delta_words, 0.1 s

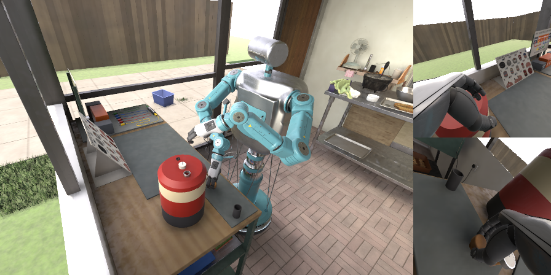R 75 796 769, 0 100 0, -44 0 -90, 25, tips 15 26 124, 21 67 125, 4 66 125. L -12 474 725, -23 84 50, 91 0 42, 50, tips 15 -14 124, 21 -79 125, 4 -79 126. Base. Camera 832, 3 55 84, 100 -5 0

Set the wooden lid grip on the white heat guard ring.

R up 3 close 16t504535486i499474490m501488495 L right 0 close 1t500500500i500500500m500500500 B500500500
